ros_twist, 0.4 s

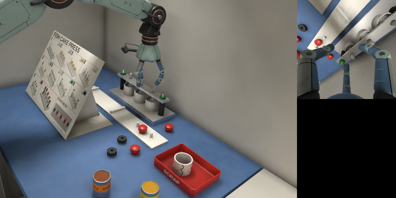R 632 -65 156, -1 0 -100, 96 27 -1, 71, tips 0 -43 147, 37 22 147, -37 22 147. Base. Camera -19 -799 595, 60 65 -47, 76 -64 9

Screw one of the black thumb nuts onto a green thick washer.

twist: {linear: {x: -0.168, y: -0.190, z: -0.026}, angular: {x: 0.03, y: 0.00, z: 0.85}}
gripper: {position: 0.070}
thumb: {thumb_x: 0.000, thumb_y: 0.000, thumb_z: 0.000}
index: {index_x: 0.000, index_y: 0.000, index_z: 0.000}
middle: {middle_x: 0.000, middle_y: 0.000, middle_z: 0.000}
cmd_vel: {linear: {x: 0.000, y: 0.000}, angular: {z: 0.000}}
